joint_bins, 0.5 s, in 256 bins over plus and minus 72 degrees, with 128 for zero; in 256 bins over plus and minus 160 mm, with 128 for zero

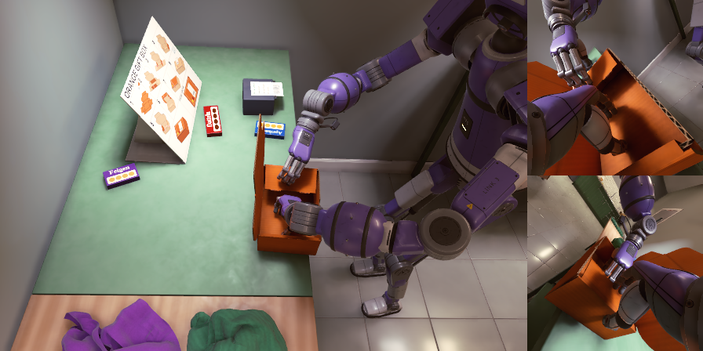R joints 44 27 -38 100 53 -49 -47, 508 -21 875, 42 13 -90, 22 95 24, 53, tips 15 15 125, 21 85 126, 4 82 125, -13 83 121. L joints 73 34 -71 67 102 -55 -89, 535 117 818, 22 -5 -97, 16 99 -2, 54, tips 14 -14 124, 20 -83 125, 4 -84 125, -12 -85 122. Torso joints 478. Base. Camera 729 719 1773, -13 -63 -77, -99 12 6

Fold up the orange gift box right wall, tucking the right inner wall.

125 124 121 127 94 126 134 0 130 152 119 127 111 124 128 118 126 128 125 128 128 127 128 126 129 127 127 154 128 129 128 128 128 128 128 128 128 128 128 128 128 128 128 128
